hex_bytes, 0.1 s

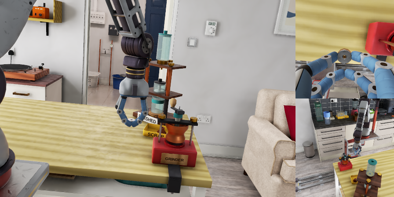R -24 310 830, 1 100 1, 100 -1 8, 21, tips 18 -19 146, 18 18 146, -18 6 142, -18 -7 142. Base. Camera 454, 3 26 96, 100 -10 0

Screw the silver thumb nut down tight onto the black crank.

8058AE7628018017D0F3F800800800800800800800800800800800800800800800
